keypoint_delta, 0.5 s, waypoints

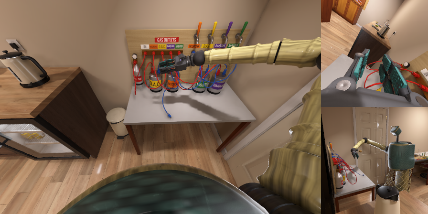R 13 325 664, -96 27 4, -6 -33 94, 37. Base. Camera 686, 0 72 69, 100 0 0

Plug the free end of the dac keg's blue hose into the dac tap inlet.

R495562508575554407508540384 B500500500
